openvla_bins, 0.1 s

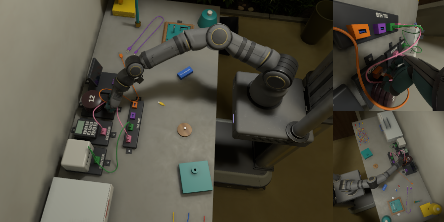R -242 -29 1120, -66 15 73, -10 95 -29, 2, tips 16 29 90, 17 48 92, 5 38 53. Base. Camera 1047, 4 -44 -90

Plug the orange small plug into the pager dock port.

128 129 129 127 126 127 0 128 128 128 128 128 128 128 128 128 128 128 128
